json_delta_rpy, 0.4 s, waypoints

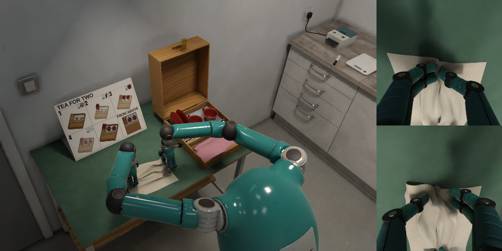R 526 119 28, -2 0 -100, -100 0 2, 37, tips 0 -28 145, 12 26 146, -12 27 146. L 540 315 14, -2 0 -100, 99 -12 -2, 0, tips 0 5 141, 12 -11 144, -12 -10 144. Base. Camera -436 742 1446, 57 -43 -70, -57 -82 5

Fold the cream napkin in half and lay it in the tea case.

{"right": {"position": {"x": 1.0, "y": 0.2, "z": -8.6}, "rotation": {"roll": 0.0, "pitch": 0.1, "yaw": 0.0}, "grip": 0.30, "thumb": {"thumb_x": 0.0, "thumb_y": -0.3, "thumb_z": 0.1}, "index": {"index_x": 0.0, "index_y": 0.4, "index_z": 0.1}, "middle": {"middle_x": 0.0, "middle_y": 0.4, "middle_z": 0.1}}, "left": {"position": {"x": 2.2, "y": 0.5, "z": -5.7}, "rotation": {"roll": 0.0, "pitch": -0.2, "yaw": 0.0}, "thumb": {"thumb_x": 0.0, "thumb_y": -16.0, "thumb_z": -9.2}, "index": {"index_x": 0.0, "index_y": 16.3, "index_z": -6.6}, "middle": {"middle_x": 0.0, "middle_y": 15.8, "middle_z": -6.3}}}
